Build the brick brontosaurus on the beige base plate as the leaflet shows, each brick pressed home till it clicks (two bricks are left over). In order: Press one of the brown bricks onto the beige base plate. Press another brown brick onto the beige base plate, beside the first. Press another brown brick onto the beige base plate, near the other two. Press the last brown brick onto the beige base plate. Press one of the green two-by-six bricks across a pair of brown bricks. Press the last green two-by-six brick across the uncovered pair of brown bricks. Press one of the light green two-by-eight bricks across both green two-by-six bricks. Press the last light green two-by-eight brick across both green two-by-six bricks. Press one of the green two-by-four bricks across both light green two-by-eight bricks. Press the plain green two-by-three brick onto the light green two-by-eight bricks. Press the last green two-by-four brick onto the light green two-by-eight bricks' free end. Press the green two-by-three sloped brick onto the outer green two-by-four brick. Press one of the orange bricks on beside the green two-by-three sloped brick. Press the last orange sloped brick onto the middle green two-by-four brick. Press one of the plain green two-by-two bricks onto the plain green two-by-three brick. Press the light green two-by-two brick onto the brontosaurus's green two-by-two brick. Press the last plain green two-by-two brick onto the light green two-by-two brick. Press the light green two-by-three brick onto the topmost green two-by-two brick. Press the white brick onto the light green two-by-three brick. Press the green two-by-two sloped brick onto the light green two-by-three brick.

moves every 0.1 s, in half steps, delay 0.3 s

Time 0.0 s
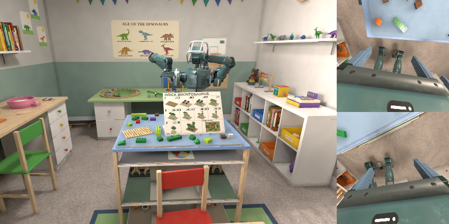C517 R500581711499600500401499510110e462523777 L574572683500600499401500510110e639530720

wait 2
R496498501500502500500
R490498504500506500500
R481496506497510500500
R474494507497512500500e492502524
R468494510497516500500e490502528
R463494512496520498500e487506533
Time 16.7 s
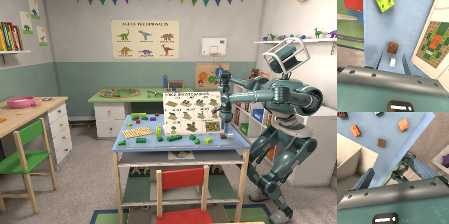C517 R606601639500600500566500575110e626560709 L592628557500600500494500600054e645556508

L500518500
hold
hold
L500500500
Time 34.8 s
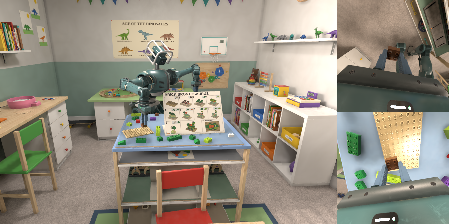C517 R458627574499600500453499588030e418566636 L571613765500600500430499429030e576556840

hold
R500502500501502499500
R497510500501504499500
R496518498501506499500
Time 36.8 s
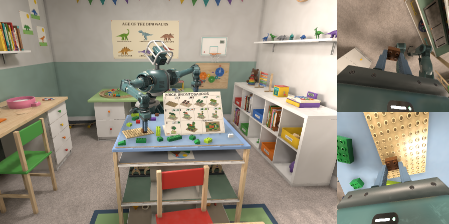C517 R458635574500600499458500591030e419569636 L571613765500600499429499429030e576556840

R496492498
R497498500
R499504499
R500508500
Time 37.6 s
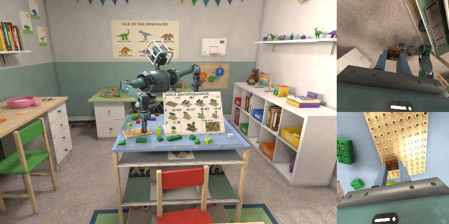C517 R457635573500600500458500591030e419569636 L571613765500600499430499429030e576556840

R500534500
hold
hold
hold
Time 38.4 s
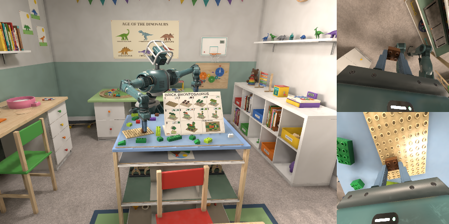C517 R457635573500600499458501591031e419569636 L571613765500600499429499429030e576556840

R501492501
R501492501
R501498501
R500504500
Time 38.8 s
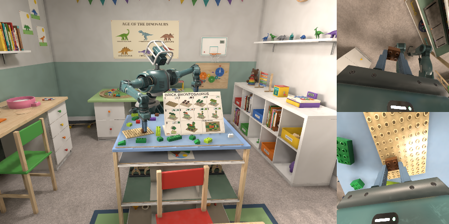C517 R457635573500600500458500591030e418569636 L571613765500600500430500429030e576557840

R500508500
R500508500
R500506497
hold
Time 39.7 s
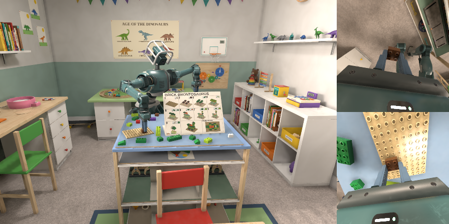C517 R457636573500600500458500591030e419569636 L571613765500600500430499429030e576556840

R496502501
R496502498
R497502497
hold
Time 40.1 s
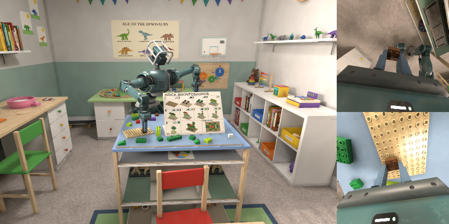C517 R458636574500600500458500591030e418569636 L571613765500600500430499429030e576556840

R501504499
R501512499
R501520499
R501524499
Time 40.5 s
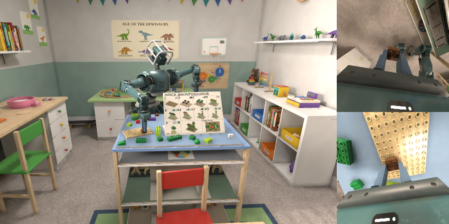C517 R457636574500600500458500591030e418569636 L571613765500600500430499429030e576556840

R501524499
hold
R500524500
hold
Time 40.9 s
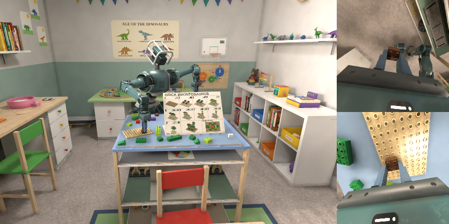C517 R457636574500600500458500591030e419570636 L571613765500600499429499429030e576556840

hold
R500512500
R500502500500500500511
R500500500
hold
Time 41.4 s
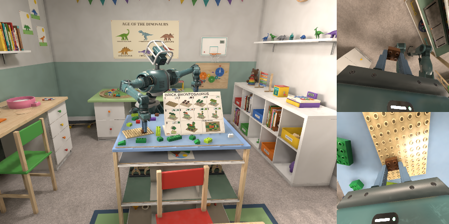C517 R457636574500600500458500591030e419570636 L571613765500600499430499429030e576556840

hold
R500492500
R500454500
R500412500
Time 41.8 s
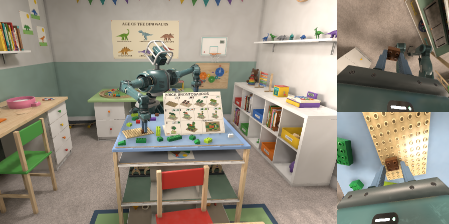C517 R457636574500600500458500591041e418570636 L571613765500600500430499429030e576556840

R499380499500498500500
R497368500500496500513
R497362500500496500500
R499362501499496501500e529450496
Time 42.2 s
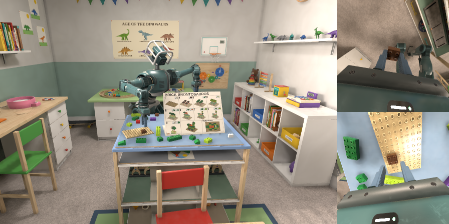C517 R457624574501600500458500591041e417568636 L571613765500600500430499429030e576556840

R505362506500494503500e538440500
R515366513
R536376527501496501500
R557388542500494500500
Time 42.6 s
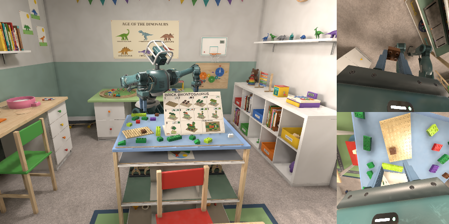C517 R457595574501600500455501589054e420560636 L571613765500600500430500429030e576556840

R577408557499494501500
R589430568500496503500
R597450574501496501500
R604466579500496500500
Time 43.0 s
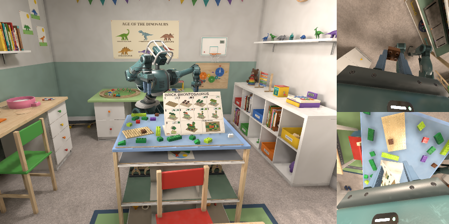C517 R466570580501600500452501587054e430548637 L571613765500600500430500429030e576556840

R608480580500496500500e540470515
R611490580501494499500
R611498580501494499500
R608506580
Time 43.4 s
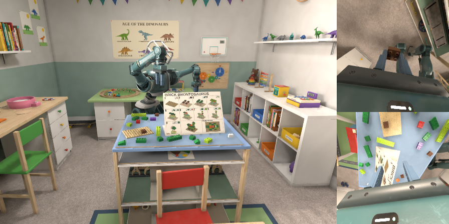C517 R488559596500600500449500586054e437538641 L571613765500600500430500429030e576556840

R608514580500496500500
R610522579500494500500e567488517
R608534577501494499500e568492519
R603548574501494499500
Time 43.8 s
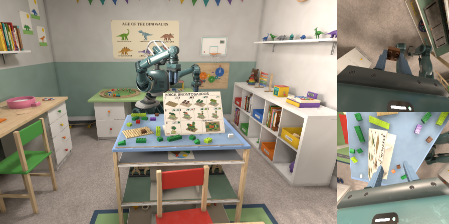C517 R511559613500600500446500584054e449534643 L571613765500600500430500429030e576556840

R592568568
R581588559500496497500
R559610541500494497500
R538624527501494499500
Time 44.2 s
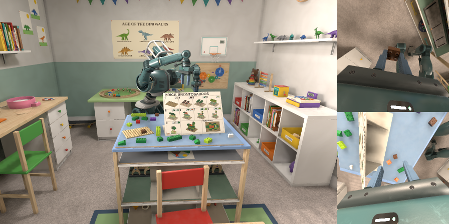C517 R534567629500600500443500582054e463532647 L571613765500600500430500429030e576556840

R518632511501494499500e507544478
R506636503e501544477
R500634500501496499500
R500630500501494499500
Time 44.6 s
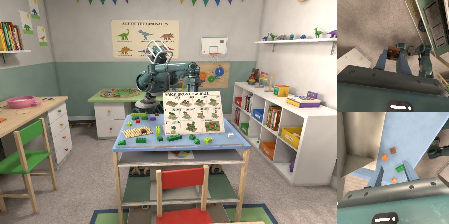C517 R545591637500600500440500580054e471540646 L571613765500600500430499429030e576556840

R501612499
R500588500500496500500
R500550500
hold
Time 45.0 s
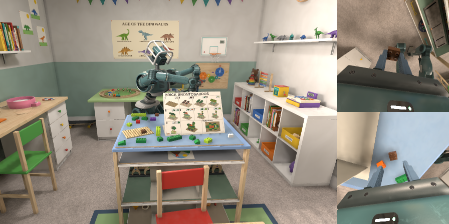C517 R546619637500600501437500578054e472550641 L571613765500600500430499429030e576556840

hold
hold
hold
R501518501499504499500
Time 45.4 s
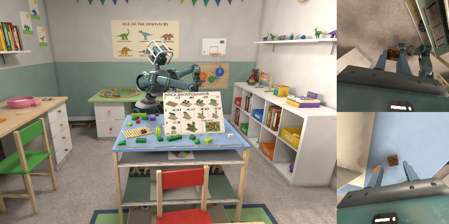C517 R546628637500600500436500577054e473556640 L571613765500600500430499429030e576556840

R504536504499508499500
R501544504
R501540501
R500532500e504506502
R501520499
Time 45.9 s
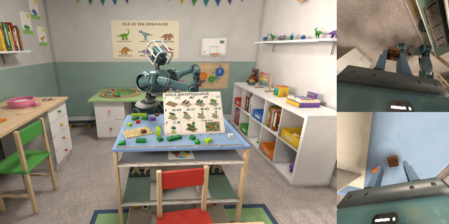C517 R546631638501600500438500579054e474557640 L571613765500600500430499429030e576556840

hold
R500502500
hold
hold
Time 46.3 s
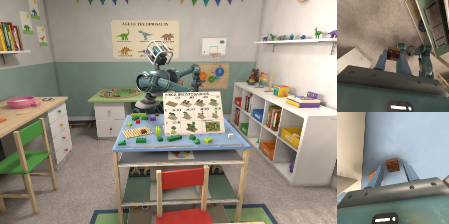C517 R546638638501600500439501579054e475559640 L571613765500600500430499429030e576556840

R500500500501500499460
R500500500501500499460
R500500500500500500460
R500500500500500500460
R500500500500500500466
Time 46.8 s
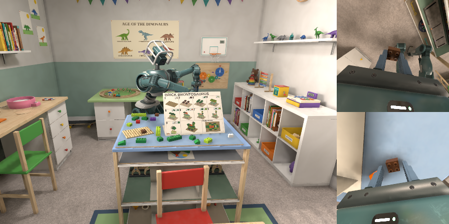C517 R546638638501600500439501579048e475559640 L571613765500600500430499429030e576556840

hold
R500478500500502500500
R500436500499508501500
R499398499499520501500
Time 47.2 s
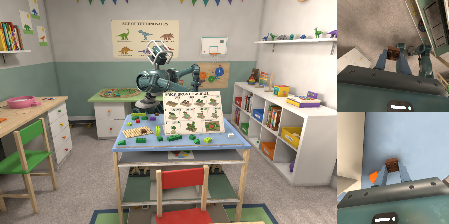C517 R546638638501600500439501579031e475559640 L571613765500600500430499429030e576556840

R497378500499534501500
R493372498500544500500
R483372499500548500500e478440515
R455388498500550500500e456444508
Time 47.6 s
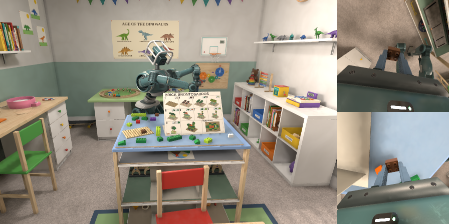C517 R546623638501600500447501585030e473554640 L571613765500600500430499429030e576556840

R418416496499548501500e421456496
R390452486500548503500e397478485
R376480477501548501500e383498482
R374496463501548501500e379516483
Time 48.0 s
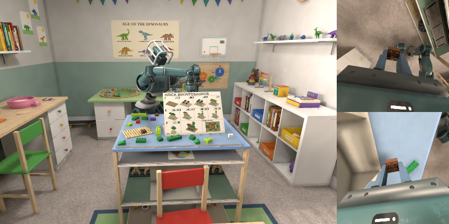C517 R540598638501600500480501598030e467542643 L571613765500600500430499429030e576556840

R376502450500548500500e384528489
R381502441500548500500
R384502432500548503500
R387502427500548503500
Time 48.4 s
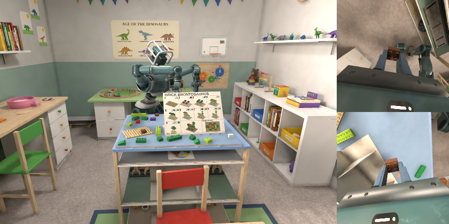C517 R514593632501600500515500599030e443540639 L571613765500600499430499429030e576556840

R392502423499550501500
R393500418499550501500
R395500414500548503500
R399500410500548500500
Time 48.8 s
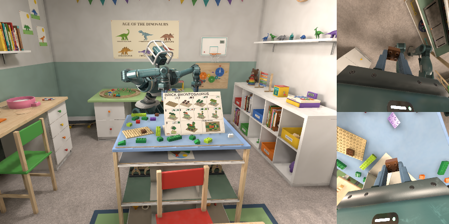C517 R490594618501600501549499587030e421550639 L571613765500600499430499429030e576556840

R404500406500548500500
R410500401499546501500
R416502395499542501500
R422510393499530501500
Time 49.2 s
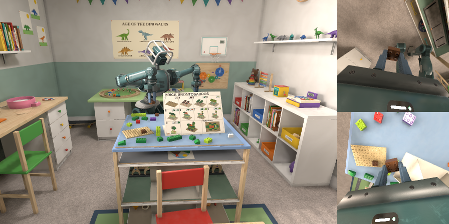C517 R468594601501600501576498565030e410560640 L571613765500600499430499429030e576556840

R427522390499514501500
R441552402
R458588424
R473616452
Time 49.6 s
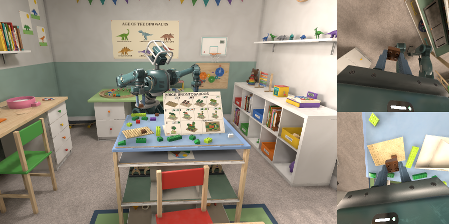C517 R450595579501600502591498542030e411561640 L571613765500600499430499429030e576556840

R488628478499498501500
R496622493
R501604499
R501572499
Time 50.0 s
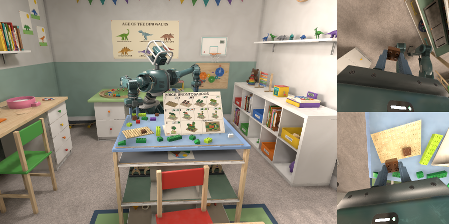C517 R442614566500600501591499541030e419562637 L571613765500600500430499429030e576556840

R500540500e499518499
R500516500e497514500
R500504500501500499500
hold
